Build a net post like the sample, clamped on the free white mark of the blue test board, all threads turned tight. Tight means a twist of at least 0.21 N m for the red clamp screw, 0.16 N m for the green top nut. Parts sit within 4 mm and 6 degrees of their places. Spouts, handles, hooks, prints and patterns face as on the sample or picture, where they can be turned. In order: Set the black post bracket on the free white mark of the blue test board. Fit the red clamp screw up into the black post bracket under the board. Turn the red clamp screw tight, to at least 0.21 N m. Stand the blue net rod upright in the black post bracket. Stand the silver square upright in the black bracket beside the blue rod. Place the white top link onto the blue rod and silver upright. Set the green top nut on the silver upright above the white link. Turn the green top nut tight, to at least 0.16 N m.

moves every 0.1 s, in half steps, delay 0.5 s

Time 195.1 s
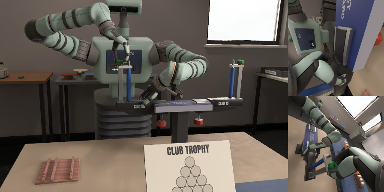C513 R478524515500600500584500446024t513520605i518557606m504557606e388498544 L497569520435575488518500402034t514488605i518442605m505441605e563534565

R505500504497600501500t502512497i499492498
R501498503497562501500t502513497m500496499
Ri499491498
R499500502500504500500
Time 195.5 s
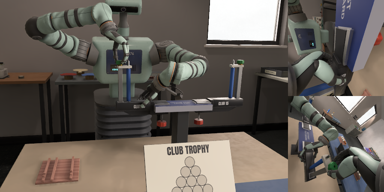C513 R478525515500600501561501421023t512521605i518556605m504557605e391492546 L497569520435575488518500402034t514488605i518442605m505441605e563534565

hold
R502500505
R502500505499506502500
R502500505500536500500
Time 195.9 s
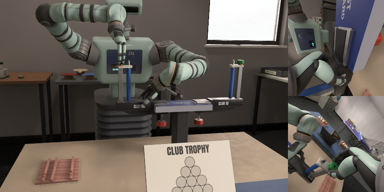C513 R478524515500600500518500402022t512521604i518556605m504557605e399482548 L497569521434575488518500402034t514488605i518442605m505441605e563534565

R502502505500568500500
R503500503500582500500
R503500503500586500500
R501500503499586502500
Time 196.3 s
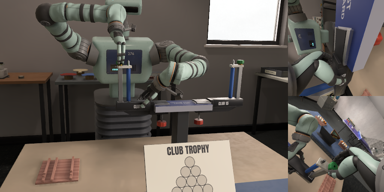C513 R478524515500600500516500401022t512521604i518556606m504557605e400481549 L497569520435575488518500402034t514488605i518442605m505441605e563534565

R501500503499580502500e586474528
R501500503497550501500
hold
hold
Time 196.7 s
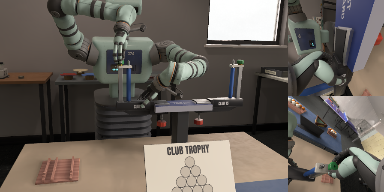C513 R478525515501600501459501409022t512521604i518556606m504557605e415470554 L497569521435575488518500402034t514488605i518442605m505441605e563534565

R501500504t503513497
Rt502510498i500493498m500497499
Rt501503500i500498500m500499500
Rt499500500i500501500m500501500
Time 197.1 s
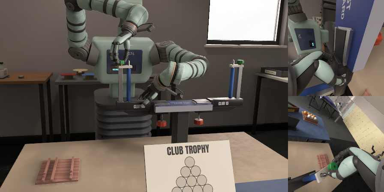C513 R478525515500600500428500431022t512521604i518556606m504557605e426466558 L497569521434575488518500402034t514488605i518442605m505441605e563534565

Rt500499500i500501500m500502500
R501502503500492500500t500499500i500502500m500502500
R501502503500458500500t500498500i500502500m500503500
R501502504500424500500t500495500i500507500m500505500
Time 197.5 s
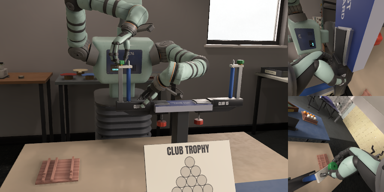C513 R478524515500600500428500431023t512521605i518556606m504557605e427466558 L497569521435575488518500402034t514488605i518442605m505441605e563534565

R499502504500410500500m500505500
R499500504500406500500e406564459
R501500504500406500500
R501502503501406498500
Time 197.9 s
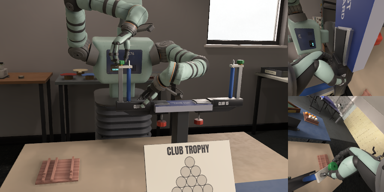C513 R478525515500600500438500421027t512519605i518558606m503559605e423467557 L497569521434574488518500402034t513488605i518442605m505441605e563534565

R501502503503406499500
R501502503500406500500t501506500i500495500m500497500
R501502503500406500500t501508500i500493500m500495500
R501502503500412500500i500492500m500495500
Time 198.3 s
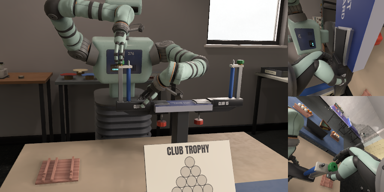C513 R478524515499600500504500400037t512515605i518564606m503564605e403479549 L497569521435575488518500402034t514488605i518442605m505441605e563534566

R503502503501446498500t500506500i500492500m500495500
Rt500501500i500492500m500495500
Ri500498499m500495500
R502502505502508501500t500503499i500497499m500499500
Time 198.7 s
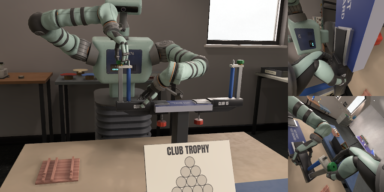C513 R478524515499600500569500427030t513519605i518561606m504562605e390495545 L497569521435575488518500402034t514488605i518442605m505441605e563534566

R501502503502546501500t500509498i499493498m500500499
R501502503499586502500t501514497i499490498m500498499
R504502506499604502500t502516496i499488497m500496499
R504502506498598499500m500496499
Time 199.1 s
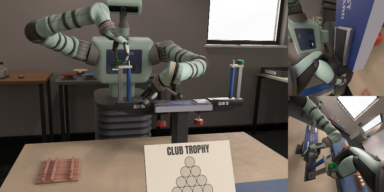C513 R478524515500600500584500446024t513519605i518555606m503556606e388499544 L497569521435575488518500402034t514488605i518442605m505441605e563534566

R503500503498562499500
hold
R499500502499504502500
hold
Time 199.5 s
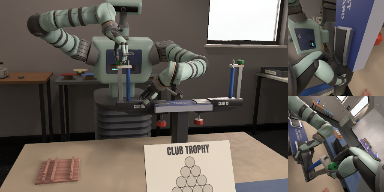C513 R478525515500600501544501410022t512521605i518554606m503556605e394488546 L497569521435575488518500402034t514488605i518442605m505441605e563534566

hold
hold
hold
R501502503500536500500
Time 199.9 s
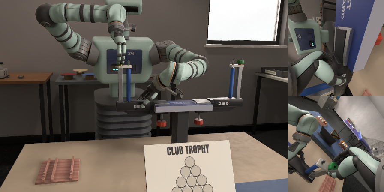C513 R478524515500600500518500402021t512521605i518554606m503556605e399482548 L497569521435575488518500402034t514488605i518442605m505441605e563534565

R503502503500572500500
R505500504500584500500
R503500503500586500500
R501500503499586502500
R499500502497582501500
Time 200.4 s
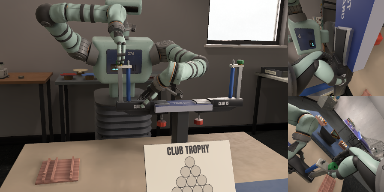C513 R478525515500600501507501400021t512521605i518554606m503556605e402480549 L497569520435575488518500402034t514488605i518442605m505441605e563534566

R501500504497550501500
hold
R499500502500502500500
hold
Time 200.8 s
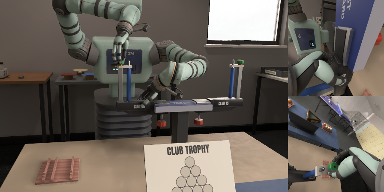C513 R478525515500600501445501416021t512521605i518554606m503556605e420468555 L497569521435575488518500402034t514488605i518442605m505441605e563534565

hold
Rt503511498i499492498m500497499
R501502504500498500500t501504499i500497499m500499499
Rt500499500i500501500m500501500
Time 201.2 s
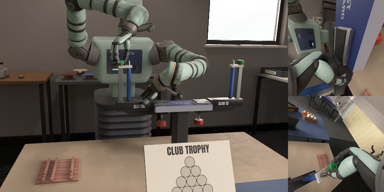C513 R478525515500600500428500431021t512521605i518554606m503556605e427466558 L497569521435575488518500402034t514488605i518442605m505441605e563534565

R501500504500492500500t499499500i500501500m500502500
R501502503500460500500t500499500i500502500m500502500e457520477
R501502503500424500500t500498500i500502500m500503500
R499502504500408500500t500495499i500506499m500505500
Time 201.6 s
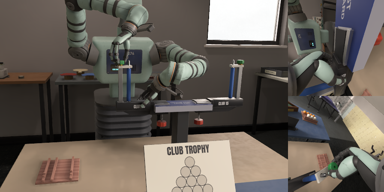C513 R478525515500600500428500431022t513520605i518555606m503556605e427466558 L497569521435575488518500402034t514488605i518442605m505441605e563534566

R501500504500406500500t500492499i500509499m500507500 Lt504464488i498522492
R501500503501406498500t500496499i500506499m500504500
R501502503501406498500t500499500
R501502504500406500500t500502500 Lt505465489i501521493
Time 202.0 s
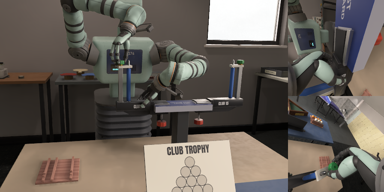C513 R478525515500600501452500412027t513519605i518557606m503559605e417470554 L497569521434575488518500402034t514488605i518442605m505441605e563534565

R501502504500406500500t500504500i500497500m500497500
R501502503501406498500t500506500i500495500m500495500
R501502503501412498500m500495500
R501502503501446498500t500504500i500495500m500495500
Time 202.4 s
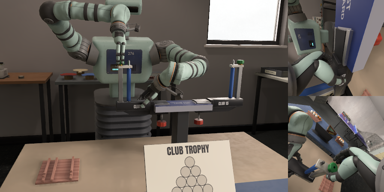C513 R478525515500600501522501402039t513513604i518564605m503564605e398483547 L498569521435575488518500402034t513488605i515441605m504441605e563534566

Rt500503500i500496500m500495500
Rt500503500i500496500m500495500
R502500505500508500500t500499500i499500500m500495500
R502502505499546502500t500503499i500498499m500499499
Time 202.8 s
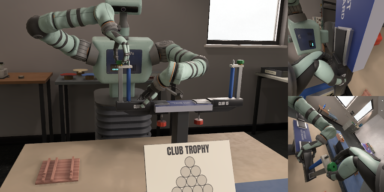C513 R478524515500600500579500439029t513518604i518560605m503560605e389498544 L497569521435575488518500402034t514488605i517441605m505441605e563534566

R503502503501586503500t500509498i500496499m500499499
R503500503500602500500t501514497i500493498m500498498
R503500503498598499500
R503500503498562499500m501495499
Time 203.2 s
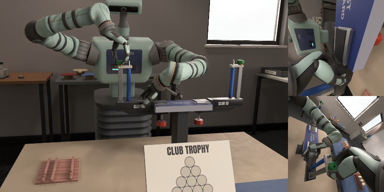C513 R478524515500600500583500444025t513519605i518557605m503556606e388499544 L497569521435575488518500402034t514488605i517441605m505441605e563534566

R501498503497524501500i499493499
Rt503507499i499495499m500496499
hold
R501500504500504500500
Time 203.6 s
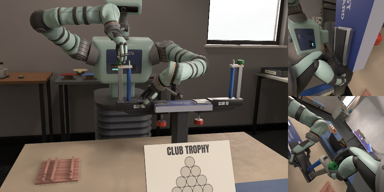C513 R478525515500600501528501404023t512521604i518556605m503557605e397485547 L497569521435575488518500402034t514488605i517441605m505441605e563534565

R502502505500536500500t503510498
R503502503500568500500t503511498i500494499
R503500503500584500500t503512497i500494498
R503500503500586500500
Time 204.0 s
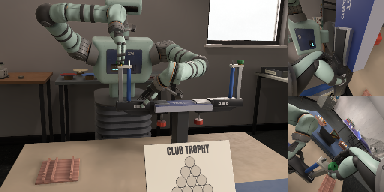C513 R478525515500600500517500402023t512520604i518556605m503556605e399482548 L497569521435575488518500402034t514488605i517441605m505441605e563534565

R501500503499586502500t504513497i499493498m500495499 Lt503464489
R499498502499580502500
R501498503498550499500e552490516
R501500504498518499500
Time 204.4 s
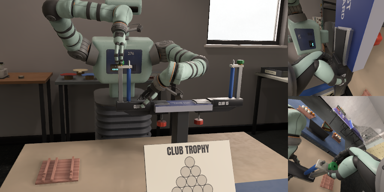C513 R478525515500600501475501403022t512520604i518555605m503556605e410473552 L498569521435575488518500402034t514488605i517441605m505441605e563534565

Rt509513498m500494498
hold
Rt507510498i499496499m500495498
Rt502503500i500499500m500498500
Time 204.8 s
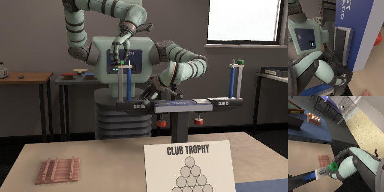C513 R478525515500600500429500430022t509521604i518554605m503556606e426467558 L498569521434575488518500402034t513488605i517441605m504441605e563534565

Rt500499500i500501500m500501500
Rt500499500i500501500m500501500
Rt500498500i500502500m500502500
Rt500498500i500503500m500503500
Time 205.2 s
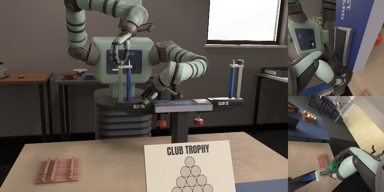C513 R478525515500600500428500430022t509521604i518554605m503556606e426467558 L498569521435575488518500402034t513488605i517441605m505441605e563534565

Rt501495500i500507500m500507500
Rt503495500i500508500
Rm500504499
Rt503499500
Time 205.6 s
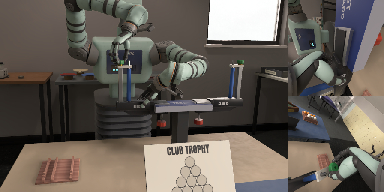C513 R478525515500600500428500431026t508519604i518556605m503558606e426467558 L498569521435575488518500402034t513488605i517441605m505441605e563534565

Rt502500500
R501500503500492500500
R499502504500458500500
R495504507500420500500
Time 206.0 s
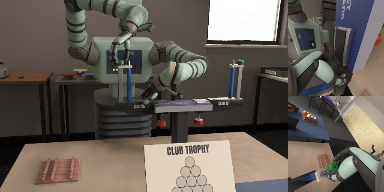C513 R478525515500600500428500431037t510514605i518563605m503565606e426467558 L498569521435575488518500402034t513488605i517441605m505441605e563534565

R495502507500404500500
R499500504500402500500e406568459
R501500503500400500500
R501502503500400500500
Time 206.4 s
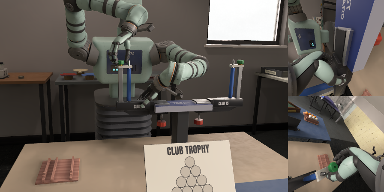C513 R478525515500600500438500421038t512514604i518564605m503565605e422468556 L498569521434575488518500402034t513488605i517441605m504441605e563534565

R501502503500400500500
R501502503501408498500t500503500i500498500m501498500
R501502503501444498500t500505500i500496500m501495500
Rt500505500i500496500
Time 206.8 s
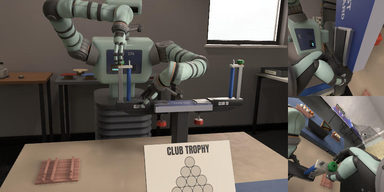C513 R478525516499600500508501400038t512514604i518564605m503565605e401481548 L498569521435575488518500402034t513487605i517441605m505441605e563534566

Rt500505500i500496500m500495500
Rt500504500i500496500m500495500
Rt500504500i500496500m500495500
R503500503500504500500t500505500i500496500m500495500
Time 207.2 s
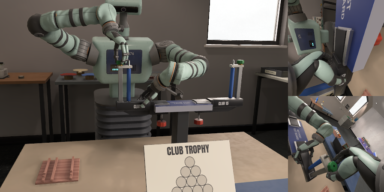C513 R477525515500600500564500423034t512516605i518563605m504563605e390494545 L498569521435575488518500402034t513487605i517441605m505441605e564534566

R503500503500522500500t501500500i500501500m500495500
R501500504500540500500t501510498i499495499m500498499
R501500504500548500500t502521493i499488496m500495497
R503500503500550500500t504529488i499482494m500493496
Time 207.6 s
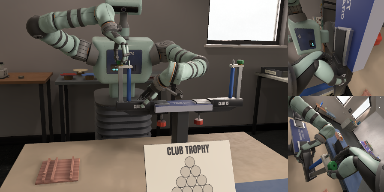C513 R477525516500600500565500424025t512520605i518558605m504557605e390495545 L498569521435575488518500402034t513488605i517441605m505441605e563534565

R503500503499550502500t505527489m500492496
R501500503497550501500t508527490i499482494m500490497
R501500503498550499500
R499500502500546500500t512527489
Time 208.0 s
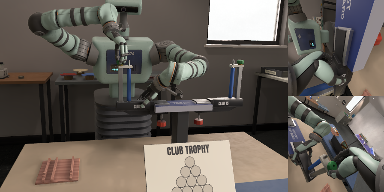C513 R477525516500600501544501410021t511522604i518557605m504555605e393489546 L498569521435575488518500402034t513488605i517441605m505441605e563534565

R499500504500528500500
R501500504500512500500t515528489i499485495m500490496
R499500502
hold
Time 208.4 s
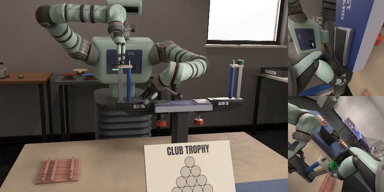C513 R478525515500600500508500400019t505523604i518555605m504555605e401481548 L498569521435575488518500402034t513488605i517441605m505441605e563534565

R501500503499504502500t516528489i498484494
R501500503500518500500
R499500502500534500500t517529488
R499500502500540500500
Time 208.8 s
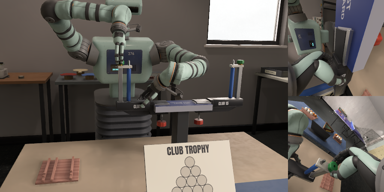C513 R477525516500600500495500400019t505523604i519555605m504555605e404478549 L498569521435575488518500402034t513488605i517441605m505441605e563534565

R501500503500540500500
R499500502499526502500t518529488
hold
Rt519529487
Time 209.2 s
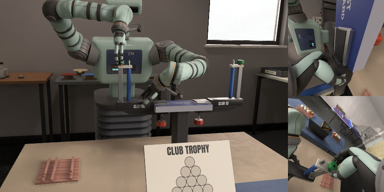C513 R477525515500600500482500402019t506523604i519555605m504555605e407476550 L498569521435575488518500402034t513488605i517441605m505441605e563534565

hold
Rt514523492i498488496m500492497
Rt505508499i499496499m500497499
Rt500499500i500501500m500501500
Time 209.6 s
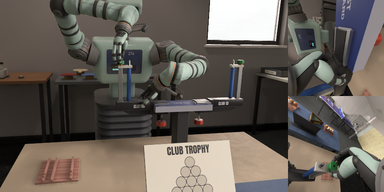C513 R477525515500600500465500406019t506523604i519555605m504555605e413472552 L498569521434575488518500402034t513488605i517441605m505441605e563534565

Rt500499500m500502500
Rt501499500i500502500m500502500
R502500505500502500500t502498500i500503500m500503500
Rt503494500i500506500m500505500
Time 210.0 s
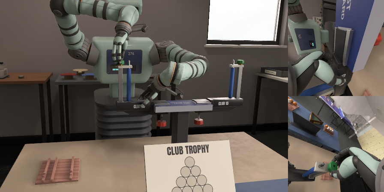C513 R477525515500600500465500406020t506522604i520555605m504555605e413472553 L498569521434575488518500402034t513488605i517441605m505441605e563534565

Rt506489500i499512500m500510500
Rt506492500i499509500m500508500
Rt504496500i498504500
Rt502500500
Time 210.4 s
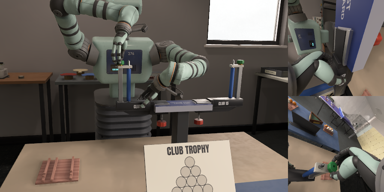C513 R477525515500600500464500407025t505520604i520557605m504558605e413472553 L498569521435575488518500402034t513488605i517441605m505441605e563534565

Ri499500500
Rt501501500
L503502503t503473493i500517495m499509497
Lt501490499i500506499m500503499
